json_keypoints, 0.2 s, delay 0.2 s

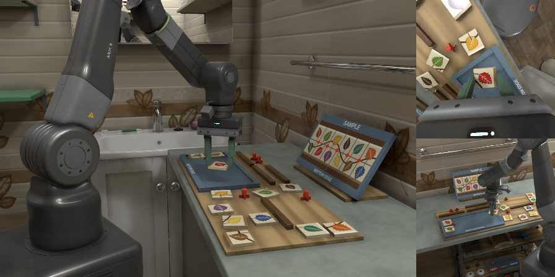R 472 -10 927, -1 0 -100, -54 84 1, 50. Base. Camera -188 -773 1215, 62 76 -22, 77 -63 -1
{"arm": {"points": [473.3, -10.4, 1047.4, 491.0, -39.7, 927.2, 453.1, 19.0, 927.6]}, "base": [0.0, 0.0, 0.000]}

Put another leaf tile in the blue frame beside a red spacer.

{"arm": {"points": [521.2, 99.0, 1046.0, 546.6, 78.0, 925.6, 493.4, 121.9, 926.5]}, "base": [-0.1, -0.1, 0.000]}
